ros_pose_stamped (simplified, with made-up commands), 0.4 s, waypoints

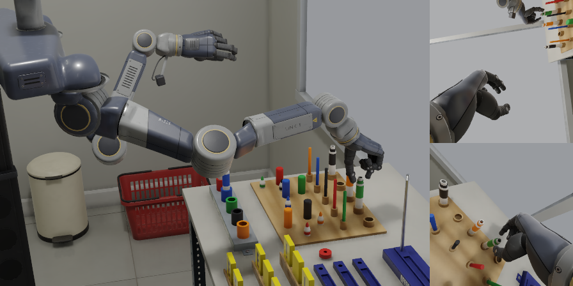R 728 -355 104, 0 0 -100, 100 3 0, 16, tips 15 25 124, 15 69 125, 6 43 74, -10 40 66, -22 39 59. L 576 89 323, 88 25 -41, -40 85 -34, 33, tips 15 -22 124, 24 -71 125, 6 -71 125, -10 -40 66, -21 -39 59. Base. Camera -236 -1629 905, 37 83 -41, 91 -42 -4
right_pose: {position: {x: 0.7278, y: -0.3549, z: 0.1036}, orientation: {x: -0.698, y: -0.716, z: 0.001, w: 0.000}}
right_gripper: {position: 0.0165}
right_thumb: {thumb_x: 0.0152, thumb_y: 0.0247, thumb_z: 0.1243}
right_index: {index_x: 0.0153, index_y: 0.0694, index_z: 0.1253}
right_middle: {middle_x: 0.0062, middle_y: 0.0431, middle_z: 0.0743}
right_ring: {ring_x: -0.0097, ring_y: 0.0403, ring_z: 0.0658}
right_little: {little_x: -0.0217, little_y: 0.0395, little_z: 0.0593}
left_pose: {position: {x: 0.5755, y: 0.0894, z: 0.3234}, orientation: {x: -0.269, y: 0.796, z: -0.028, w: 0.541}}
left_gripper: {position: 0.0332}
left_thumb: {thumb_x: 0.0150, thumb_y: -0.0224, thumb_z: 0.1240}
left_index: {index_x: 0.0238, index_y: -0.0705, index_z: 0.1254}
left_middle: {middle_x: 0.0058, middle_y: -0.0708, middle_z: 0.1253}
left_ring: {ring_x: -0.0095, ring_y: -0.0401, ring_z: 0.0664}
left_little: {little_x: -0.0212, little_y: -0.0390, little_z: 0.0594}
base: {forward: 0.0000, left: 0.0000, turn_left: 0.000}

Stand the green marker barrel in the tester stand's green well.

right_pose: {position: {x: 0.7277, y: -0.3555, z: 0.0846}, orientation: {x: -0.696, y: -0.718, z: 0.002, w: -0.001}}
right_gripper: {position: 0.0076}
right_thumb: {thumb_x: 0.0153, thumb_y: 0.0308, thumb_z: 0.1243}
right_index: {index_x: 0.0153, index_y: 0.0619, index_z: 0.1254}
right_middle: {middle_x: 0.0061, middle_y: 0.0432, middle_z: 0.0745}
right_ring: {ring_x: -0.0097, ring_y: 0.0402, ring_z: 0.0658}
right_little: {little_x: -0.0215, little_y: 0.0395, little_z: 0.0593}
left_pose: {position: {x: 0.5755, y: 0.0892, z: 0.3235}, orientation: {x: -0.269, y: 0.796, z: -0.028, w: 0.541}}
left_gripper: {position: 0.0331}
left_thumb: {thumb_x: 0.0152, thumb_y: -0.0223, thumb_z: 0.1240}
left_middle: {middle_x: 0.0058, middle_y: -0.0711, middle_z: 0.1254}
left_ring: {ring_x: -0.0096, ring_y: -0.0402, ring_z: 0.0666}
left_little: {little_x: -0.0211, little_y: -0.0394, little_z: 0.0599}
base: {forward: -0.0003, left: 0.0000, turn_left: 0.000}
